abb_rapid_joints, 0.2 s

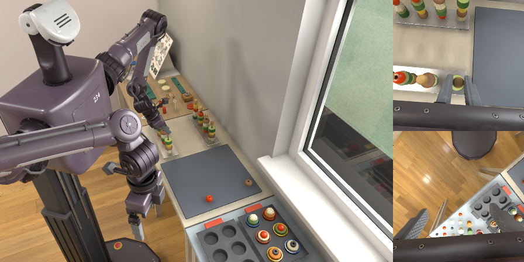R joints -25 137 44 125 -70 38 160, 389 -212 478, 0 0 -100, 0 100 0, 110. L joints -39 110 -61 129 42 -41 -63, 179 463 166, 39 31 -87, 62 -78 0, 19. Torso joints 931. Base. Camera 636 -639 1166, -21 73 -65, 96 27 0
T_ROB_R: MoveAbsJ [-24.7,136.5,43.6,125.1,-69.7,37.8,159.6], vmax, fine, tool0;
T_ROB_R: g_MoveTo 110.0;
T_ROB_L: MoveAbsJ [-39.4,109.9,-61.0,129.3,41.6,-40.7,-62.6], vmax, fine, tool0;
T_ROB_L: g_MoveTo 19.0;
Set_torso [931.5];
Set_base [0.0,0.0,0.0];

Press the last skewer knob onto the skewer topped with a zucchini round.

T_ROB_L: MoveAbsJ [-39.4,109.3,-60.8,128.9,41.3,-40.7,-62.8], vmax, fine, tool0;
T_ROB_L: g_MoveTo 0.5;
Set_base [0.0,-0.1,0.0];
